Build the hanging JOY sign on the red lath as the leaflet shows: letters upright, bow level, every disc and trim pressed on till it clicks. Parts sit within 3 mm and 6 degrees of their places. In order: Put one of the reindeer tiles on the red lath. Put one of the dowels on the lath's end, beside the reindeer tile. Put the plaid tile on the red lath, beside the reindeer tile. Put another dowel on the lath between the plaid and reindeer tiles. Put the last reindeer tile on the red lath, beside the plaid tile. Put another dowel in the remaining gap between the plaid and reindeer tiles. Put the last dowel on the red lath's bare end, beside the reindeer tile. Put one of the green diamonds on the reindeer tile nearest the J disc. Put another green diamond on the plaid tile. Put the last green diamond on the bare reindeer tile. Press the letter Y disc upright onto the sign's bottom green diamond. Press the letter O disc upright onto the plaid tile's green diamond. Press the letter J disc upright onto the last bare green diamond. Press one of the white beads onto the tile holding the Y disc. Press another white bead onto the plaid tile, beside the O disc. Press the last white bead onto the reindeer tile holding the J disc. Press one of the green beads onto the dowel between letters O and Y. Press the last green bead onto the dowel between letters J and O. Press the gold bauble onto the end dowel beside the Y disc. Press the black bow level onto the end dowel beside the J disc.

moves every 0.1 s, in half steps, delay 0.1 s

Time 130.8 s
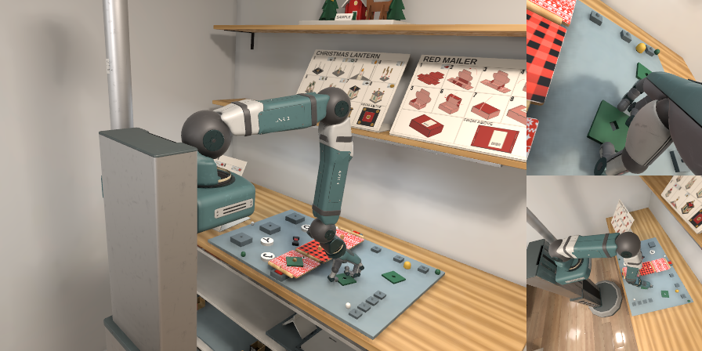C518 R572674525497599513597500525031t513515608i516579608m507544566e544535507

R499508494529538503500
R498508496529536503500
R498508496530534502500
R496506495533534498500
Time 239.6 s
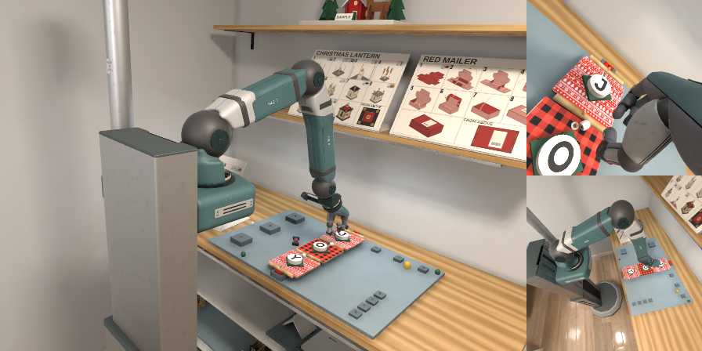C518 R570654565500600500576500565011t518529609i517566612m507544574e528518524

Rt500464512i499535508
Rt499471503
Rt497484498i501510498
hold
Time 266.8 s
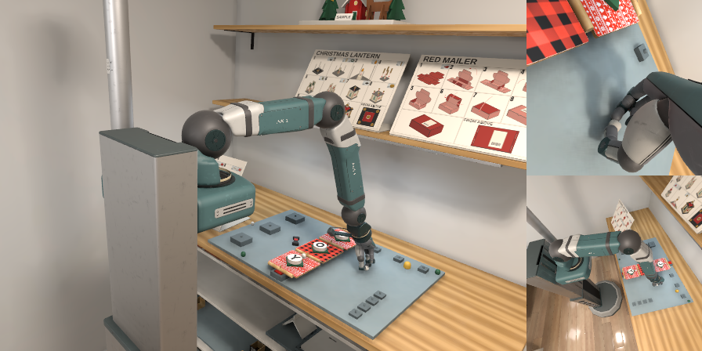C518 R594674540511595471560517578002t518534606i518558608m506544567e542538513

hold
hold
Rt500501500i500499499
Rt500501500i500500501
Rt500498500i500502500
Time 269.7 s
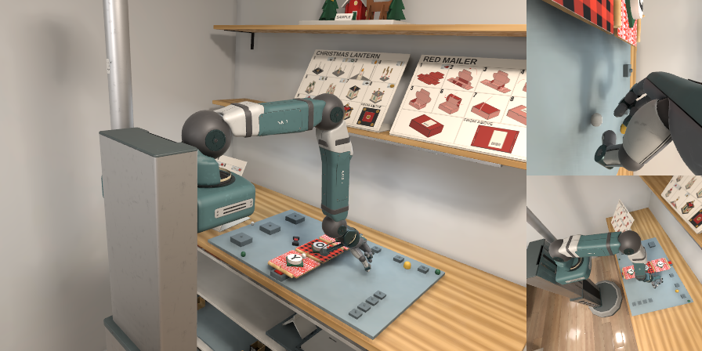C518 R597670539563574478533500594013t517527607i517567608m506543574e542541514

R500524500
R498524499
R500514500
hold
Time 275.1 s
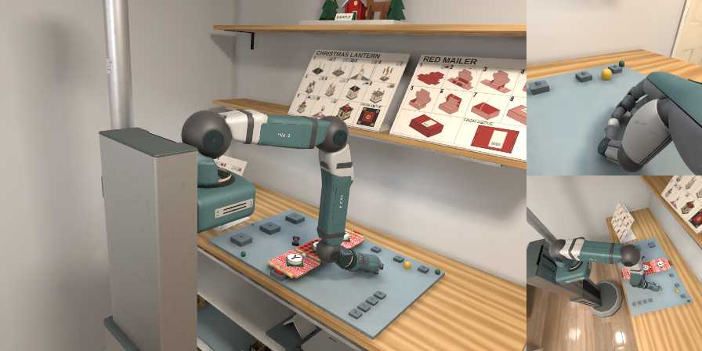C518 R595674541525576560597485479003t518533606i518559608m507544567e545553508

Rt501500500i500499500
Rt500498500i500502500
Rt500495500i500504500
Rt499492501i499509500m500500502
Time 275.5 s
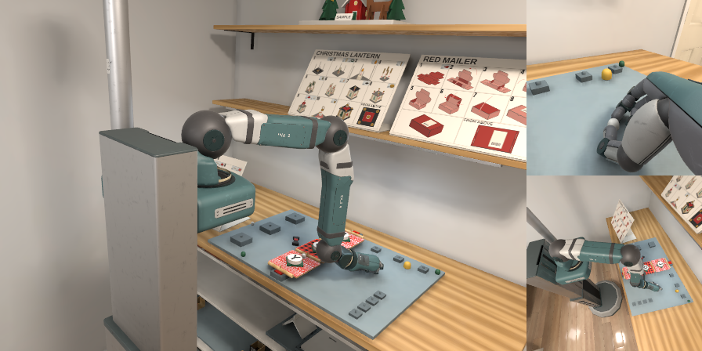C518 R595674541525576560597485479006t518531606i518561608m507544567e545553508

Rt499492501i499507500m500499504
Rt498493501i499504500m500499505
Rt498496500m500500504
Rm500500503
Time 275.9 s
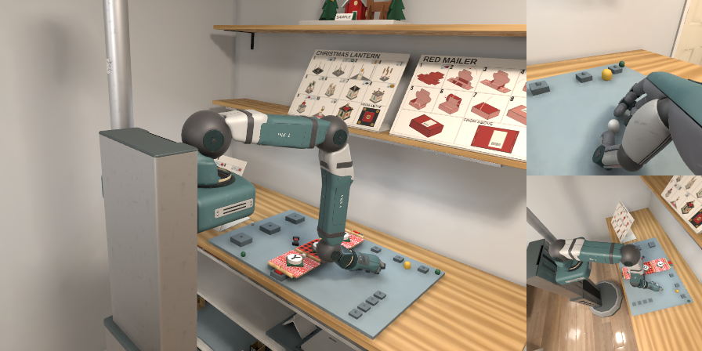C518 R595674541525576560597485479016t518524607i517568608m507543572e545553508

hold
hold
R498478499t498499500
R500458500494498501500
R506452502478488504500t499502500
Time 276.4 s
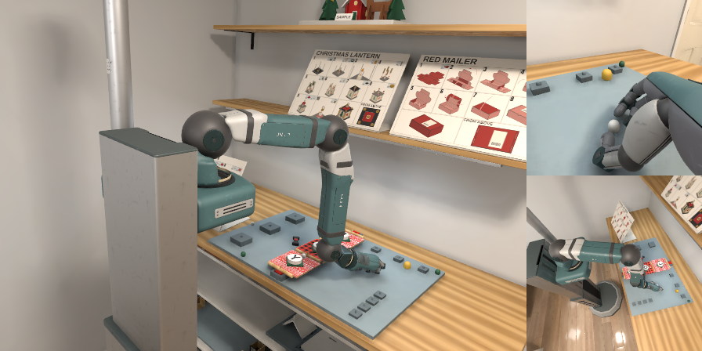C518 R594671541524576560597485480017t516523606i517568608m507543574e545548508

R509464501458476507500t501503500
R509474504450468509500
R508482503448464508500t501502500
R508486503451460504500
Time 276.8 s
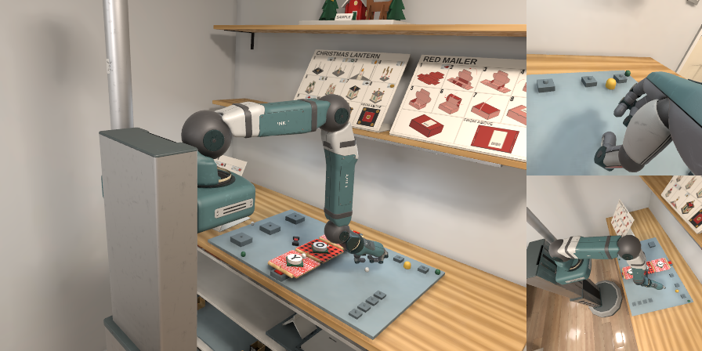C518 R596665540512591539599487501014t517526606i517568608m507543574e544535508

R508488503454458502500
R508490503456456501500
R508492503457454499500
R506494502459452496500
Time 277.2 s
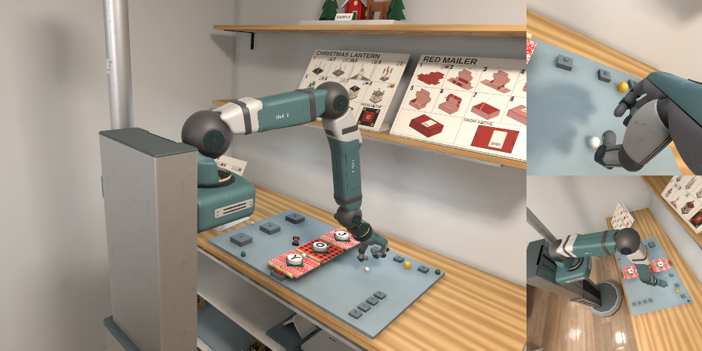C518 R597663539503600509594494534014t517527607i517568608m507543574e542530508

R504496501461452493500
R503498500464450489500
R503500500466450486500
R503500500468450483500
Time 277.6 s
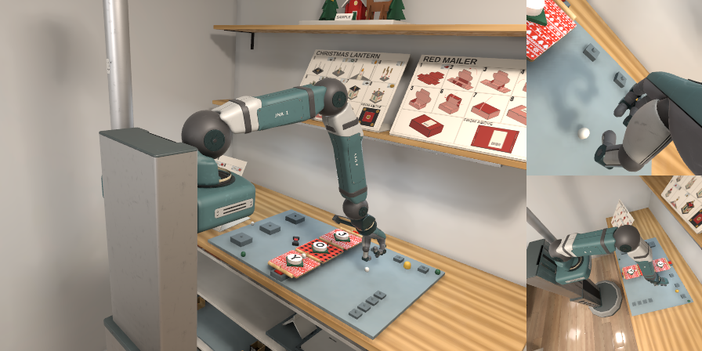C518 R598662538511598484576502565014t517527607i517568608m507543574e541529510

R500502500470450479500
R498504499472452473500
R498506496476456471500
R500504497484472481500
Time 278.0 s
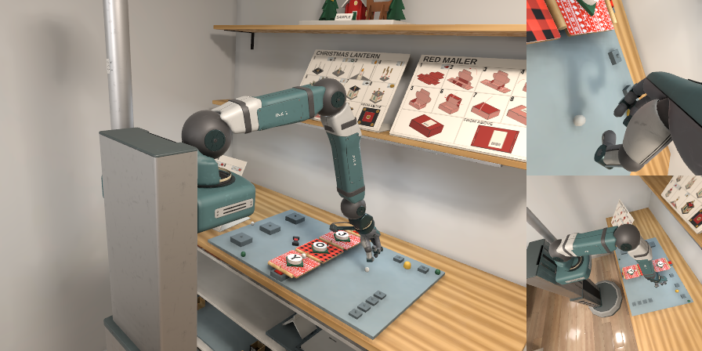C518 R599663538534590472550508586014t517527607i517568608m507543574e541530511

R501500498493488493500
hold
hold
R487524505
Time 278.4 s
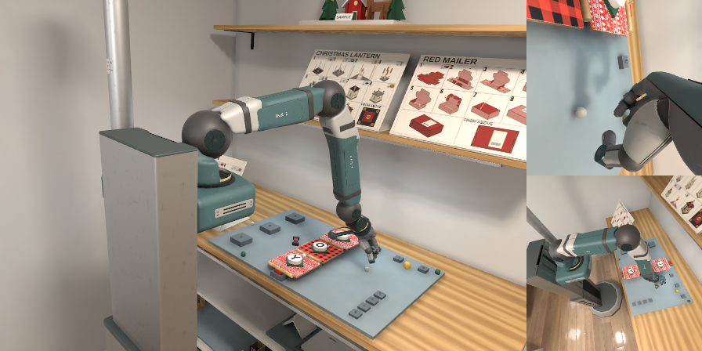C518 R599663538542586471542510590014t517527607i517568608m507543574e541530511

R477544508500498500500
R480546508500496500500
R492534504
R497528500
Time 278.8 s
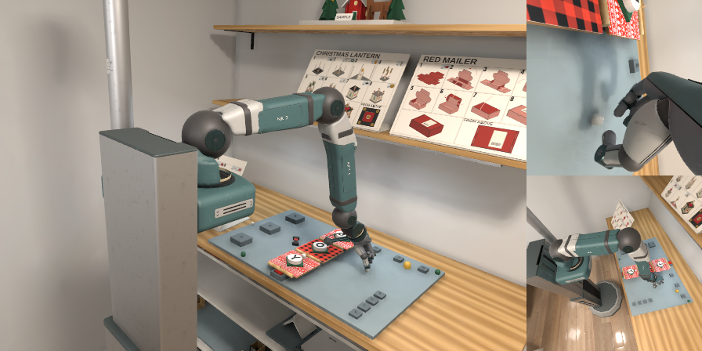C518 R596670539542586472541510591014t517527607i517568608m507543574e542537513

R500524500
R499514502
R499506502
R498504499500500500500
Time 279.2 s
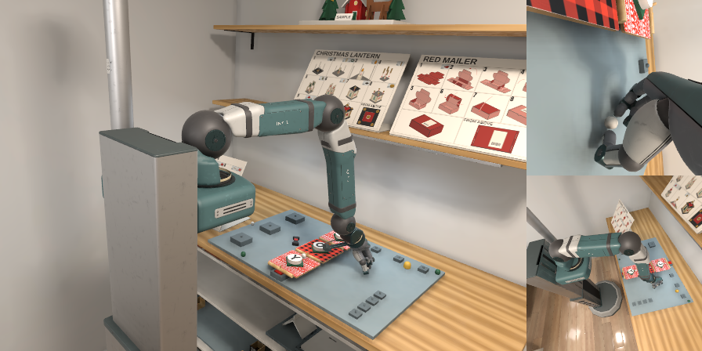C518 R596674539543586472541509591013t517527607i517567608m507543574e542540513

R498502499
Rt501505500i501494500
Ri500499500
Rt500502499i500497499m500500499
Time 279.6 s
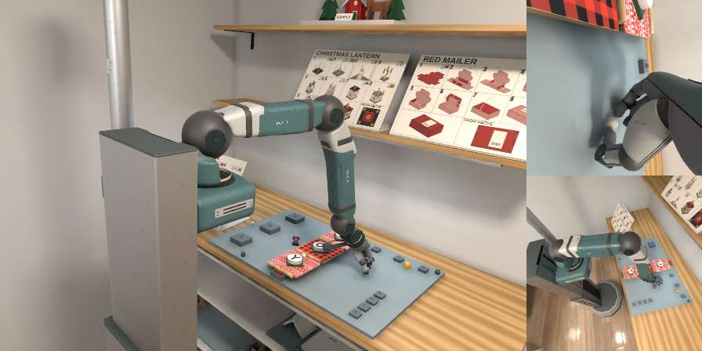C518 R596674539543586472541509591009t518530607i517565608m507543574e542540513

Rt500502498i501496498m500500497
hold
Rt500502499m500500497
Rt500502500i500498500m500500497
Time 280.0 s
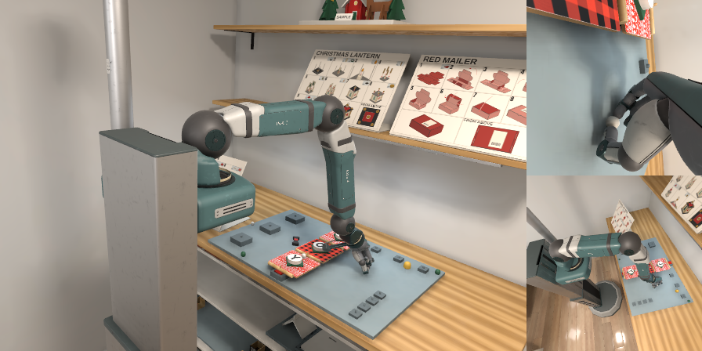C518 R596674539543586472541509591005t517532605i518561606m507543571e542540513

Rm500500497
Rt500500501i500499501m500500497
Rm500501498
Rt500501500i500499500
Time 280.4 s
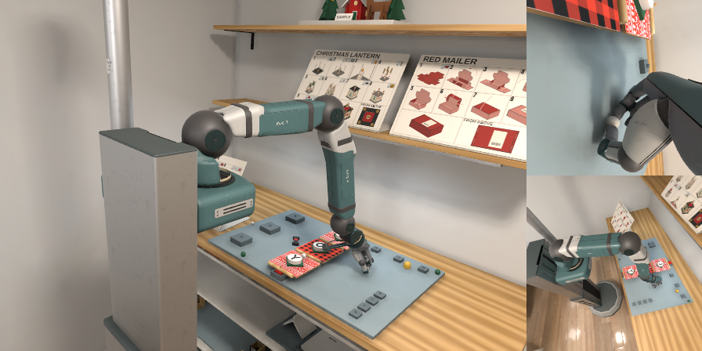C518 R596674539543586472541509591004t517533606i518561607m507544567e542540513

Rm500501500
Ri500498500m500500501
hold
hold
R500494500t500502500
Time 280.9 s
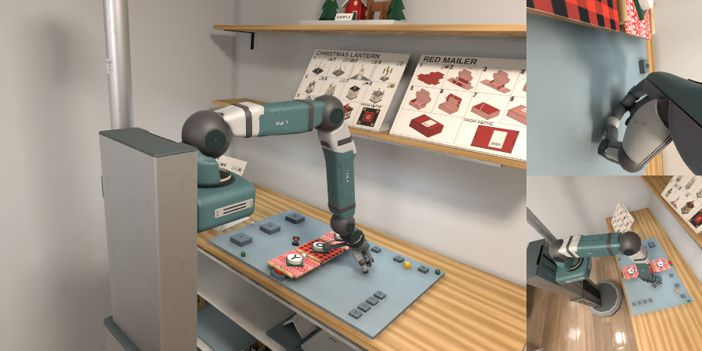C518 R596674539543586472541509591004t517533606i518560607m507544567e542540513

R500486500
R500474500i500498499
R497462505
R475448529500492500500
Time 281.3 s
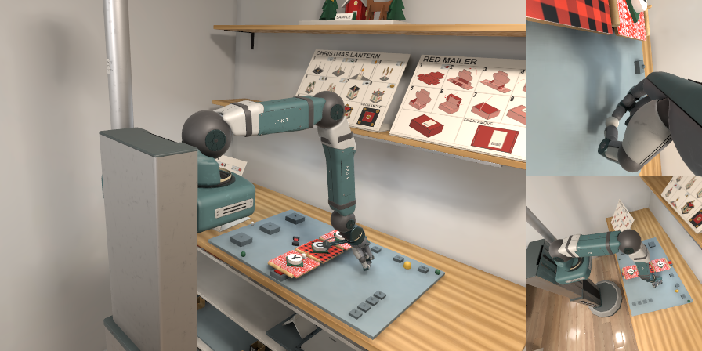C518 R596669539543586472541509591003t517534606i518560607m507544567e541535513

R448442554500486500500
R428452574500480500500
R420470586500476500500
R415488590500474500500t501502499
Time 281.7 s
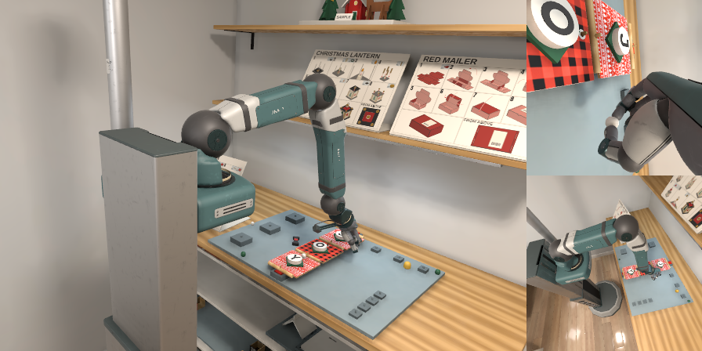C518 R583660553546586478528509595003t517534606i518560607m507544567e533526521

R417498588500476500500t501503499i501497499m500500499
R428514574499480502500m500500498
R444528559500484500500i501496499
R469524534i500497499m500501498
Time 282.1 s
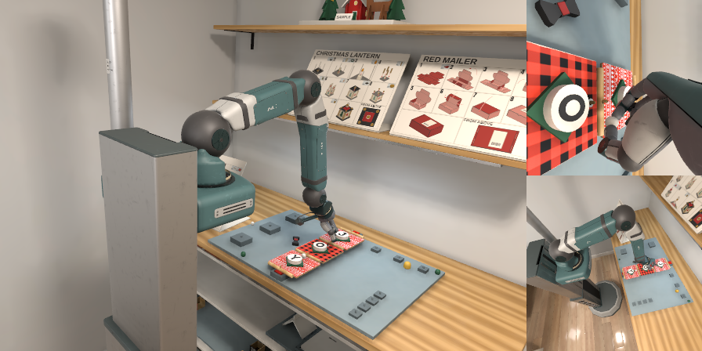C518 R569662568549586485514510599003t518534606i519559607m507544566e526527531

Rt500502499i500498499m500500499
Ri500499499m500500501
R497500500500500500500m500500502
Rt500501499m500500502
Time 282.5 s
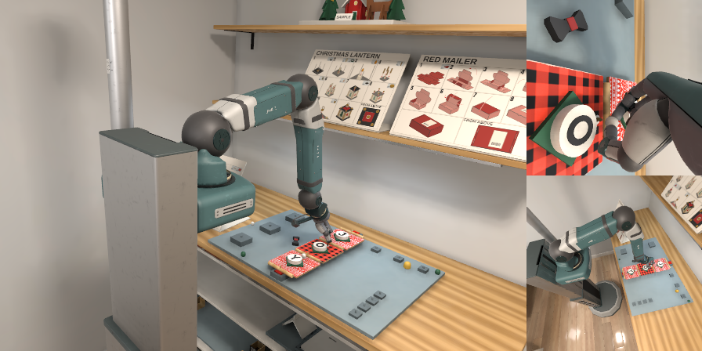C518 R567663570549586486512509599003t518534606i518560607m507544566e525528532

R499500502
hold
R500498503
hold
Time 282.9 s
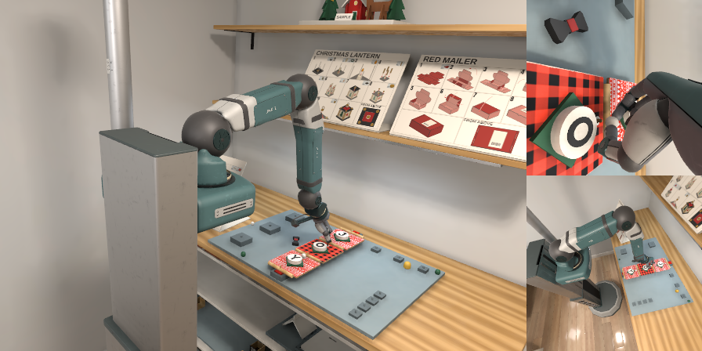C518 R567663570549586486512509599003t518534606i518560607m507544567e525528532

R499500502
hold
hold
R501502498
R500504497
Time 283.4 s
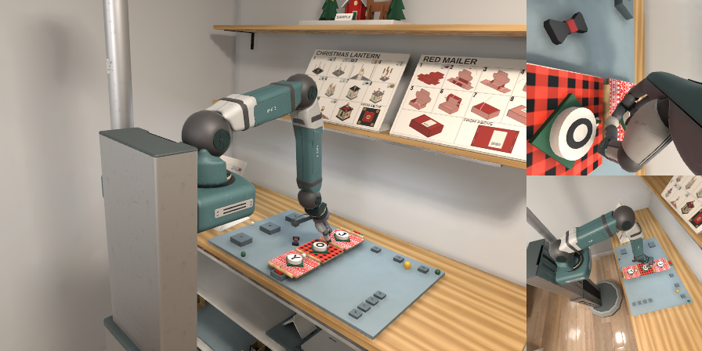C518 R567663570549586486512509599003t518534606i518560607m507544567e525529532

R500506497
R498506499
R500508500
R500510500
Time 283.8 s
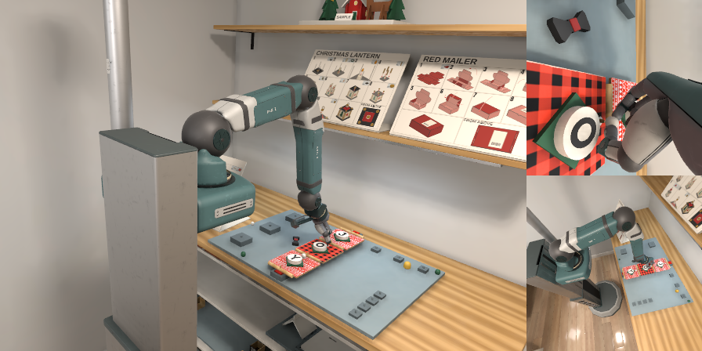C518 R567665570549586486512509599003t518534606i518560607m507544567e525530532

R500510500
R500508500
hold
R500502500
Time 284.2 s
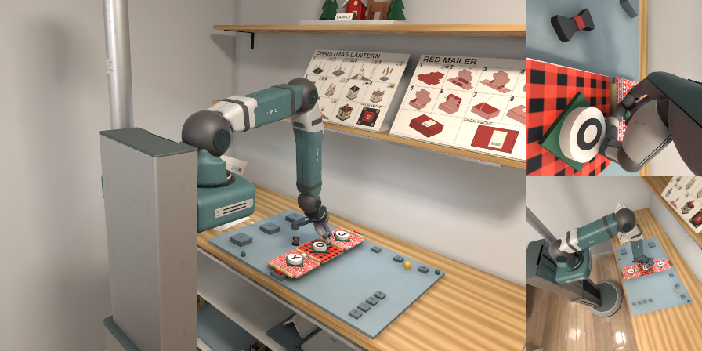C518 R567666570549586486512509599003t518534606i518560607m507544567e525531532

hold
hold
Rt500501500
Rt501500500i500499500
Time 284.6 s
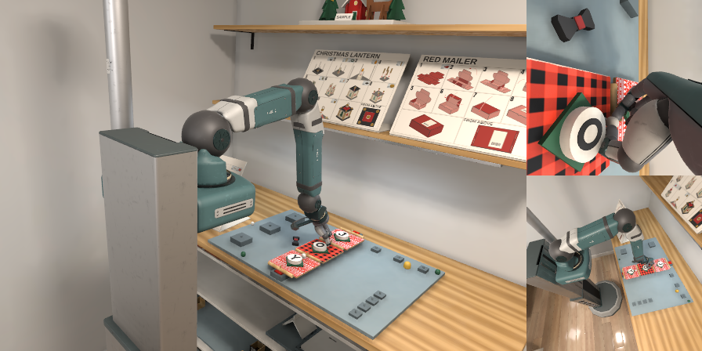C518 R567666570549586486512509599003t518534606i518560607m507544567e525531532

Rt500498500i500502500
Rt500497500i500503500
hold
hold
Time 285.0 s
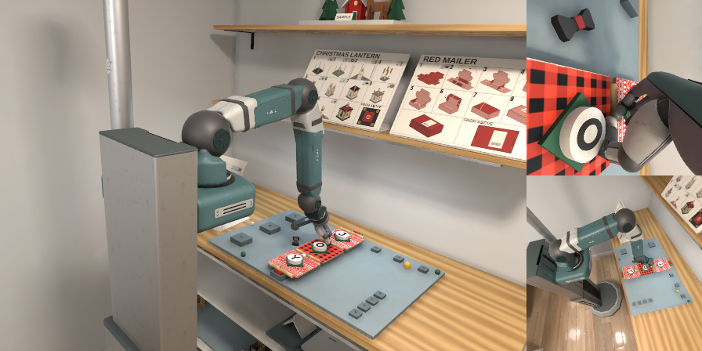C518 R567666570549586486512509599007t517532606i518562607m507544567e525531532

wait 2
R499500502500500500500
R498498503t501499500
R498496503
hold
R499498502500500500500
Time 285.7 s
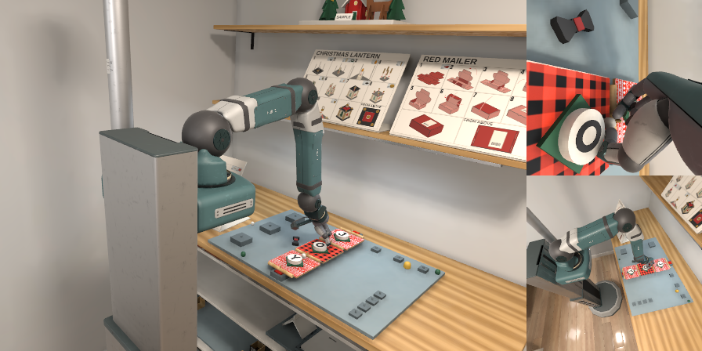C518 R567666571549586486512509599008t517531606i518563607m507544567e525531533

hold
R500500500t501500501
hold
hold
R501500498t501500500
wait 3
Rt500505500i500496500m500499507
hold
